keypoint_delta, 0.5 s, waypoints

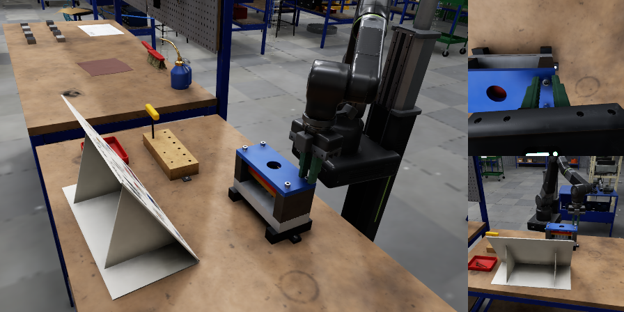R 198 460 707, 0 100 0, 57 0 -82, 19. Base. Camera 624, 3 51 86, 100 -6 0

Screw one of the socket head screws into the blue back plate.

R500499501499501481502501517 B500500500
